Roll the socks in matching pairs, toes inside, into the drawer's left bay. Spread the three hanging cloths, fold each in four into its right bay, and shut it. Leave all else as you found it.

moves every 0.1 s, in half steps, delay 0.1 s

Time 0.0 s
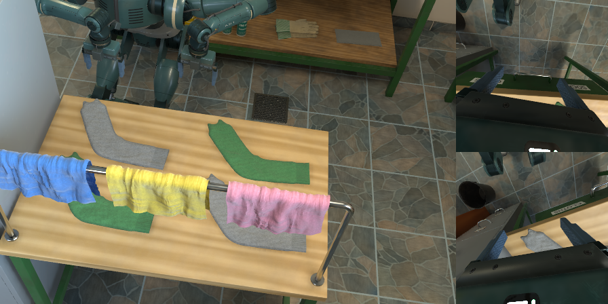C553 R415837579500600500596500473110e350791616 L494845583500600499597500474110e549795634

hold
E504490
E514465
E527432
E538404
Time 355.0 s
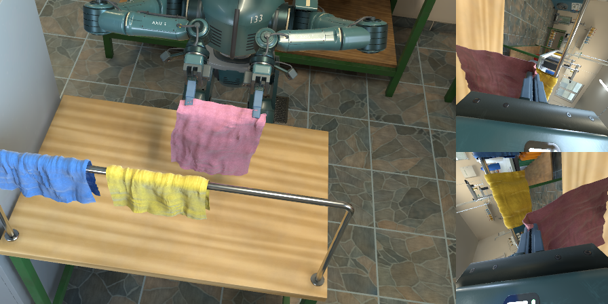C553 R489769477490543410505590542002e423754548 L534769471490543410495410458002e614744532

R496504464500500500500 L496504466
R496504464502500500500 L496506466500500502500
R496506466 L496506466e489502493
R496506466 L496506464
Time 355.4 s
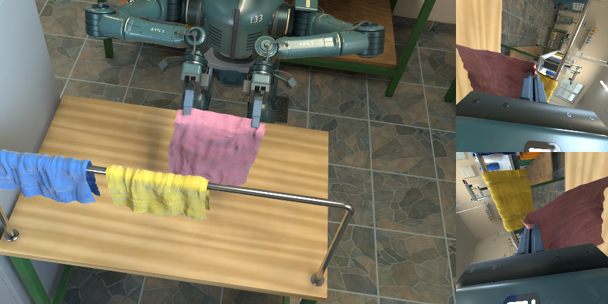C553 R489769469490544411505590543002e425756546 L534770464490543410495410457002e612746530

R496506466 L496504464502500500500
R496506466502500500500 L496508466
R496508466e511500493 L494508466502500500500
R496510466 L494510466
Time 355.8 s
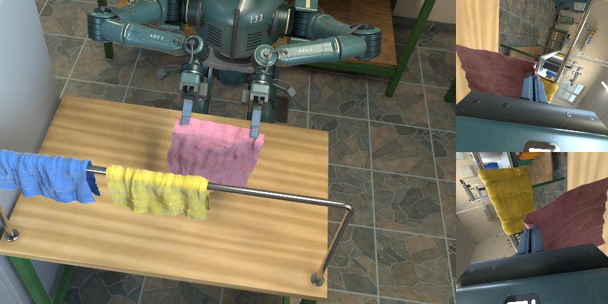C553 R488771462490545411505590544002e426757544 L533771457490544411495410456002e610747528

R496510466500500500500 L496510466502500500500
R496512466502500500500 L496512468
R496512466 L496512468502500500500
R496514466502500500500 L496514466
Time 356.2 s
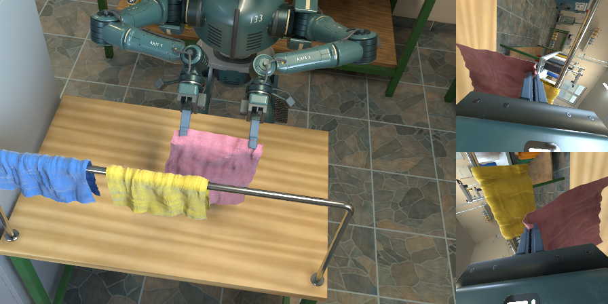C553 R487773454490545411505589545002e428758542 L532773449490545411495411455002e607749526

R496516466 L496516466502500500500
R496516468502500500500 L496516468
R497514472 L497514472502500500500
R498510478 L498510478
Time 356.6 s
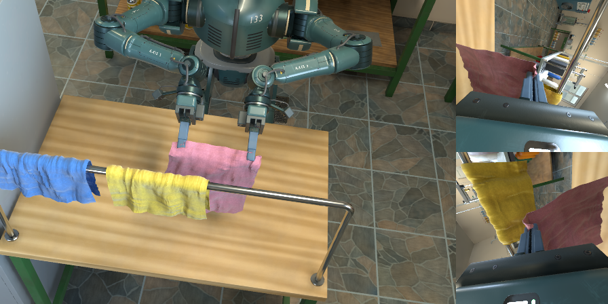C553 R486776447490547412505588546002e431760540 L531777443490546412495411454002e604752524

R498506486 L498506486
R499502494 L499504494e496496500
hold
hold
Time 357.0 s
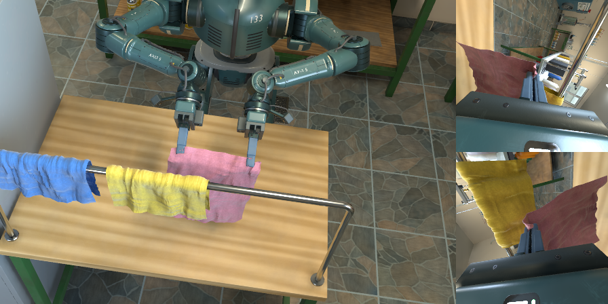C553 R486778445490547412505588546002e432762539 L531778440490547412495411454002e603753523

L500500500
hold
hold
hold
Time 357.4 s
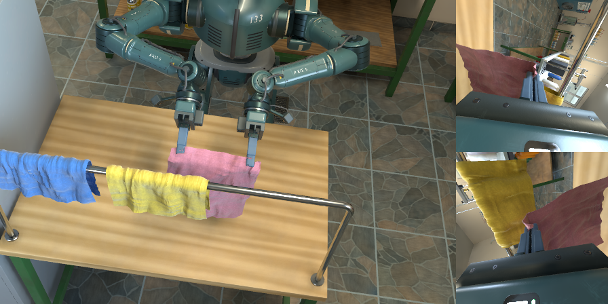C553 R486778445490547412505588546002e432762539 L531778440490547412495412454002e603752523

hold
hold
hold
hold
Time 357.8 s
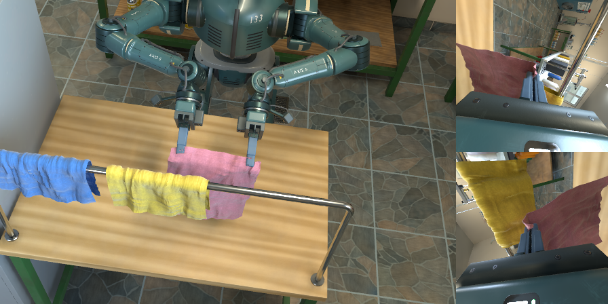C553 R486778445490547412505589546002e432762539 L531778440490547412495411454002e603752523

hold
hold
hold
hold
